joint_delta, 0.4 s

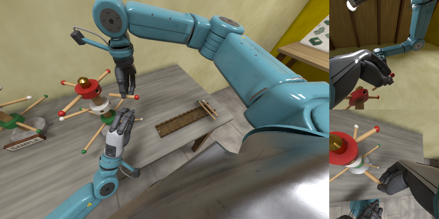R joints 100 27 -78 99 92 -101 114, 452 -69 301, -41 41 -82, 62 -53 -58, 8, tips 15 35 124, 21 58 125, 4 58 125. L joints 31 31 -77 117 -118 -44 136, 372 -53 275, 66 -75 0, 2 2 -100, 20, tips 15 -29 124, 21 -64 126, 4 -65 125. Torso joints 300. Base. Head -32 53. Camera 134 -39 587, 51 -32 -80, -53 -85 0

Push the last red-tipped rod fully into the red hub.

R553438450435543509577492t501510497i500494498m500497499 L500500500501501501499501t500500500i500500500m500500500 B500500500
